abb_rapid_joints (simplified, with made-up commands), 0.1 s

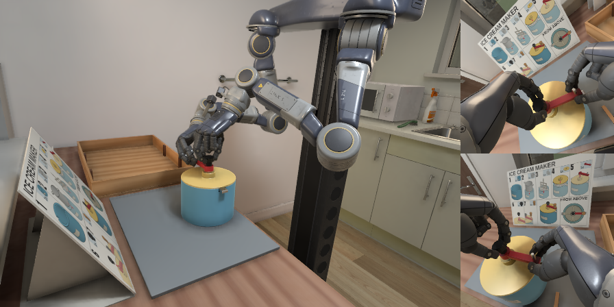R joints 39 -11 -33 106 45 -63 -1, 423 -45 154, 0 77 -64, 100 1 0, 10, tips 16 31 125, 24 57 126, 7 57 125, -10 43 56, -22 42 51. L joints 25 37 -83 111 4 -99 67, 421 31 188, 0 0 -100, -100 -6 0, 22, tips 16 -28 124, 23 -64 125, 6 -66 125, -10 -40 65, -21 -39 58. Torso joints 694. Base. Camera 772 688 445, -51 -80 -31, -85 52 5
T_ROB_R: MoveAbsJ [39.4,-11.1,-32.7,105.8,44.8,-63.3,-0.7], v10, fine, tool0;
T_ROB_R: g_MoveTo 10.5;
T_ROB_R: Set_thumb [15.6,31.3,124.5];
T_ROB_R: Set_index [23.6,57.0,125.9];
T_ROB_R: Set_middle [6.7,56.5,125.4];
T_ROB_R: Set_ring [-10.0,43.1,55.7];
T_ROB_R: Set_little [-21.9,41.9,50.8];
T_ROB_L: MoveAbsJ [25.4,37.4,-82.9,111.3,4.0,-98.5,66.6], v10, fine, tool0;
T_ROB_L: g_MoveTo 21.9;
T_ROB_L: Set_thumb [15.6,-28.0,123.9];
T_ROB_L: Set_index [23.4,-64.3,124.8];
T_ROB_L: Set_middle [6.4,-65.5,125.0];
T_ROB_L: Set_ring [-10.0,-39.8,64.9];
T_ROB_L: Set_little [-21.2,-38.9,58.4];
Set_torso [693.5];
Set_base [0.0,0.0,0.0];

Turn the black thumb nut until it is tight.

T_ROB_R: MoveAbsJ [39.4,-11.0,-32.8,105.9,44.7,-63.4,-0.5], v10, fine, tool0;
T_ROB_R: g_MoveTo 0.0;
T_ROB_R: Set_thumb [17.2,46.4,120.2];
T_ROB_R: Set_index [22.2,49.8,123.4];
T_ROB_R: Set_middle [6.0,49.3,122.3];
T_ROB_R: Set_ring [-10.2,43.4,55.5];
T_ROB_R: Set_little [-21.2,41.1,51.4];
T_ROB_L: MoveAbsJ [38.0,41.3,-89.3,114.1,16.8,-82.8,46.4], v600, fine, tool0;
T_ROB_L: g_MoveTo 5.7;
T_ROB_L: Set_thumb [17.2,-49.6,116.4];
T_ROB_L: Set_index [22.6,-54.9,121.4];
T_ROB_L: Set_middle [5.6,-54.9,120.3];
T_ROB_L: Set_ring [-10.0,-39.8,61.9];
T_ROB_L: Set_little [-20.1,-38.9,56.2];
Set_base [-0.1,-0.1,0.0];
